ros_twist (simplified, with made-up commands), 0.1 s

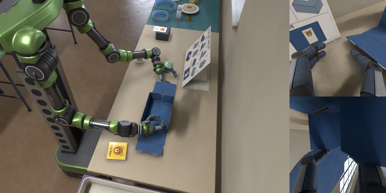R 608 -90 81, 55 78 -30, -83 55 -8, 22, tips 0 -20 145, 12 19 146, -12 18 146. L 645 334 26, 84 -42 -34, -51 -82 -26, 61, tips 0 40 145, 12 -38 147, -12 -38 147. Base. Camera 672 -910 1243, -12 64 -75, 99 17 -1

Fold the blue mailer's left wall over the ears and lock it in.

right_twist: {linear: {x: 0.000, y: 0.000, z: 0.000}, angular: {x: 0.00, y: 0.00, z: 0.00}}
right_gripper: {position: 0.025}
right_thumb: {thumb_x: 0.000, thumb_y: 0.000, thumb_z: 0.000}
right_index: {index_x: 0.000, index_y: 0.000, index_z: 0.000}
right_middle: {middle_x: 0.000, middle_y: 0.000, middle_z: 0.000}
left_twist: {linear: {x: -0.017, y: -0.011, z: 0.024}, angular: {x: -0.98, y: 0.50, z: 0.46}}
left_gripper: {position: 0.062}
left_thumb: {thumb_x: 0.000, thumb_y: 0.000, thumb_z: 0.000}
left_index: {index_x: 0.000, index_y: 0.000, index_z: 0.000}
left_middle: {middle_x: 0.000, middle_y: 0.000, middle_z: 0.000}
cmd_vel: {linear: {x: 0.000, y: 0.000}, angular: {z: 0.00}}
